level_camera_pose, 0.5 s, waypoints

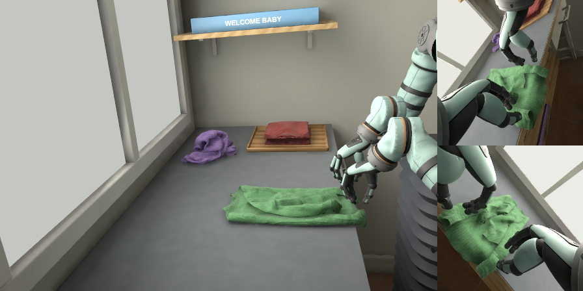R 309 452 964, 0 100 0, -99 0 11, 25, tips 13 21 105, 18 57 105, 3 58 105. L 299 451 843, 0 100 0, 73 0 -68, 15, tips 13 -26 104, 18 -55 105, 3 -53 106. Base. Camera 1290, -3 32 95, 100 9 0
R577613491500600500401500511025t500500500i500500500m500500500 L575613461500600500573500432015t500500500i500500500m500500500 B500500500

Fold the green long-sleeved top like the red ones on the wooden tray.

R563602494500600501400500503025 L558602461500600500580500441026t500506500i500497500m500494500
